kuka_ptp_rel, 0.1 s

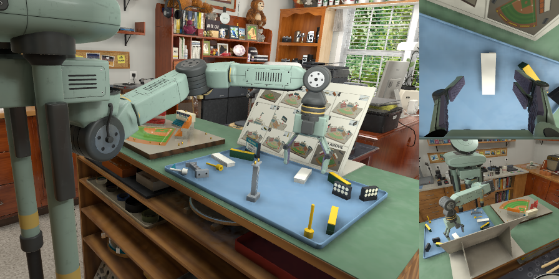R joints -13 110 92 81 70 92 -85, 731 -277 46, 0 0 -100, 30 -95 0, 95. Torso joints 607. Base. Camera -66 -699 349, 67 69 -27, 73 -68 5

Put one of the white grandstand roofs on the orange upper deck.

GRIP(59.3)
